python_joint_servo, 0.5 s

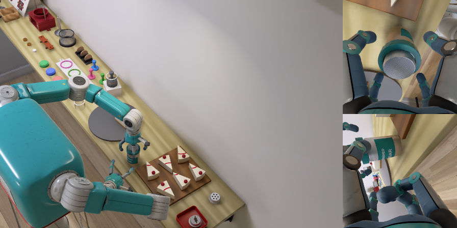R joints 55 38 -113 124 -30 -75 -27, 347 -78 61, 76 45 -47, -65 45 -62, 30, tips 0 -63 124, -15 0 88, 0 -20 70, -74 0 123. L joints 79 12 -80 68 -99 79 -53, 463 -16 106, 0 0 -100, -56 -83 -1, 95, tips 0 54 123, 54 0 123, 0 -54 123, -54 0 123. Torso joints 576. Camera -253 -1000 1626, 48 50 -72, 76 -64 6
right.servo_j([0.961, 0.660, -1.965, 2.164, -0.517, -1.309, -0.468])
right.gripper.move(0.030)
right.move_thumb(0.000, -0.063, 0.124)
right.move_index(-0.015, 0.000, 0.088)
right.move_middle(0.000, -0.020, 0.070)
right.move_ring(-0.074, 0.000, 0.123)
left.servo_j([1.372, 0.212, -1.402, 1.185, -1.736, 1.384, -0.926])
left.gripper.move(0.095)
left.move_thumb(0.000, 0.054, 0.123)
left.move_index(0.054, 0.000, 0.123)
left.move_middle(0.000, -0.054, 0.123)
left.move_ring(-0.054, 0.000, 0.123)
torso.move(0.576)

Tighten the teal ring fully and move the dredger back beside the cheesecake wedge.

right.servo_j([0.961, 0.659, -1.964, 2.163, -0.516, -1.310, -0.469])
right.gripper.move(0.031)
right.move_index(-0.021, 0.000, 0.074)
right.move_middle(0.000, -0.017, 0.080)
left.servo_j([1.421, 0.278, -1.358, 1.284, -1.696, 1.429, -0.892])
left.move_ring(-0.055, 0.000, 0.123)
